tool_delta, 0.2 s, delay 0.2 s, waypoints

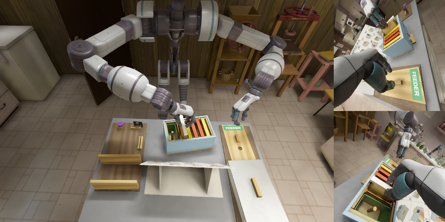R 90 771 623, 3 100 -1, 98 -3 17, 14, tips 22 40 154, 31 75 156, 5 75 155. L 428 803 674, 14 97 -22, 88 -2 48, 31, tips 21 -32 153, 30 -84 155, 6 -84 154. Base. Camera 954, 0 73 68, 100 0 0

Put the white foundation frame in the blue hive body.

R500499530500500500486t501516496i499492497m500493497 L499500499500500499499t501499499i500500500m500501499 B500500500
